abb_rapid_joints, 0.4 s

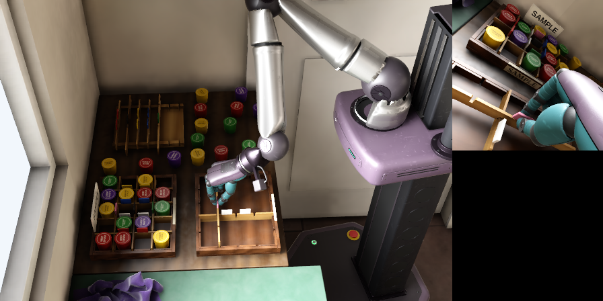R joints 36 65 50 127 39 -61 -50, 487 42 63, 11 0 -99, 96 -25 10, 0, tips 15 40 124, 16 53 126, 6 45 62, -10 43 56, -22 41 51. Torso joints 764. Base. Camera 687 1018 1287, -15 -68 -72, -98 22 0
MoveAbsJ [35.6,64.6,50.0,126.8,38.5,-60.9,-49.9], vmax, fine, tool0;
g_MoveTo 0.0;
Set_thumb [15.3,40.4,123.9];
Set_index [16.4,53.0,125.6];
Set_middle [6.2,44.7,62.3];
Set_ring [-10.0,43.2,55.7];
Set_little [-21.7,41.5,51.2];
Set_torso [764.3];
Set_base [0.0,0.0,0.0];

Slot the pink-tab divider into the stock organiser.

MoveAbsJ [34.4,65.6,49.0,126.1,38.3,-61.9,-50.0], vmax, fine, tool0;
Set_thumb [19.3,62.4,113.9];
Set_index [21.4,29.2,114.3];
Set_middle [6.1,44.2,62.9];
Set_ring [-10.3,42.7,55.8];
Set_little [-21.2,41.2,51.5];
Set_base [0.0,-0.2,0.0];
